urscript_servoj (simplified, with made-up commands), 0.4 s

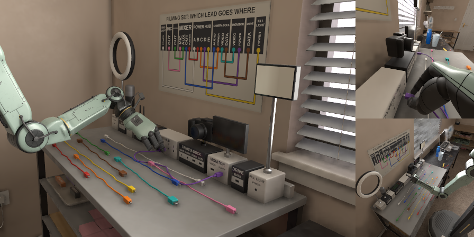R joints -21 16 96 -44 -92 107, 673 57 843, 52 3 -85, 8 -100 1, 1, tips 20 42 149, 22 69 151, 8 54 77, -14 51 69. Torso joints 604. Base. Camera 209 -1006 1217, 44 87 -22, 89 -45 3
servoj([-0.3645, 0.2774, 1.6699, -0.7761, -1.6097, 1.8734])
rq_move(253)
set_thumb([0.020, 0.042, 0.149])
set_index([0.022, 0.069, 0.151])
set_middle([0.008, 0.054, 0.077])
set_ring([-0.014, 0.051, 0.069])
set_torso([0.604])
set_base([0.000, 0.000, 0.0000])

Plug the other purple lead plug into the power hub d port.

servoj([-0.3546, 0.2848, 1.6588, -0.7608, -1.5800, 1.8559])
rq_move(255)
set_thumb([0.020, 0.049, 0.147])
set_index([0.023, 0.062, 0.148])
set_ring([-0.014, 0.052, 0.068])
